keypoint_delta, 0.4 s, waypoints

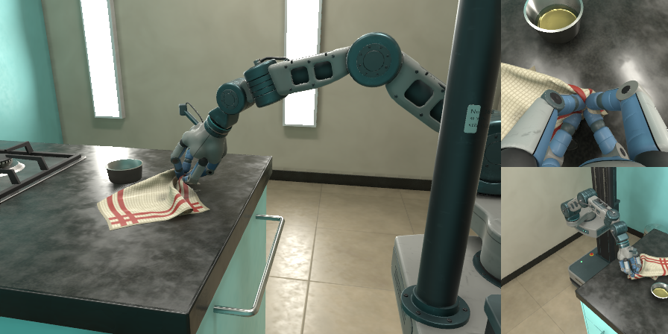R -164 355 974, -52 80 31, 85 43 31, 0, tips 0 -9 157, 16 0 150, 0 10 156, -17 0 156. Camera 1243, 0 33 95, 100 0 0

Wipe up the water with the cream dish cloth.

R537506506500500500500500500t500529478i476500484m500460465r541500467
